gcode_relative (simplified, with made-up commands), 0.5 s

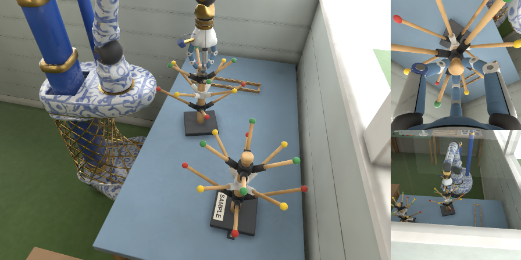R 454 -137 292, -1 0 -100, -17 98 0, 27, tips 0 -21 146, 20 10 146, -18 11 146. Base. Camera 487 -980 819, -5 70 -71, 100 8 1

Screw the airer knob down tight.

G91 G1 X-0.1 Y-0.3 Z-0.6 A-0.2 B-0.4 C-59.1 S11.1
M100 (thumb) 0.0 3.7 -1.9
M100 (index) -4.2 -2.3 -2.7
M100 (middle) 4.0 -2.3 -2.9
